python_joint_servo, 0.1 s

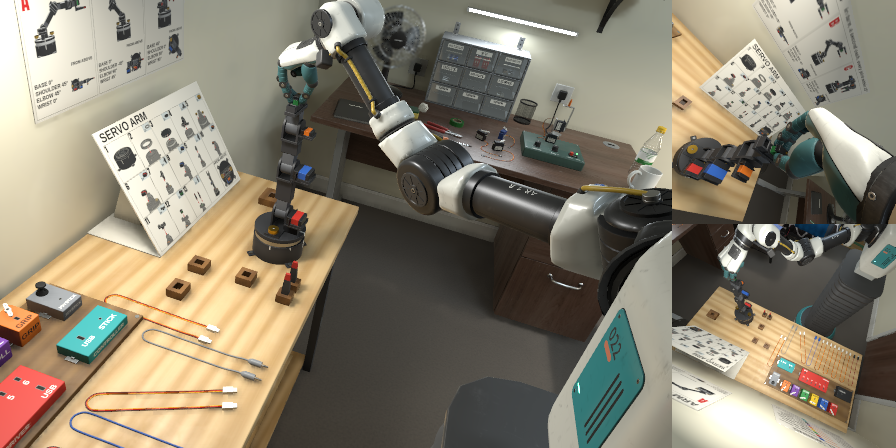R joints 63 41 64 21 -85 -26, 570 -621 398, 2 -34 -94, 100 -4 4, 7, tips 15 35 124, 24 55 126, 7 57 125, -11 43 56, -22 42 51. Torso joints 351. Base. Camera 263 328 758, 15 -82 -55, -94 -29 17
arm.servo_j([1.101, 0.713, 1.111, 0.368, -1.489, -0.462])
arm.gripper.move(0.007)
arm.move_thumb(0.015, 0.035, 0.124)
arm.move_index(0.024, 0.055, 0.126)
arm.move_middle(0.007, 0.057, 0.125)
arm.move_ring(-0.011, 0.043, 0.056)
arm.move_little(-0.022, 0.042, 0.051)
torso.move(0.351)
base.move(0.000, 0.000, 0.000)

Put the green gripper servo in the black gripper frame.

arm.servo_j([1.111, 0.713, 1.106, 0.365, -1.494, -0.467])
arm.gripper.move(0.000)
arm.move_thumb(0.018, 0.055, 0.117)
arm.move_index(0.021, 0.043, 0.121)
arm.move_middle(0.006, 0.048, 0.121)
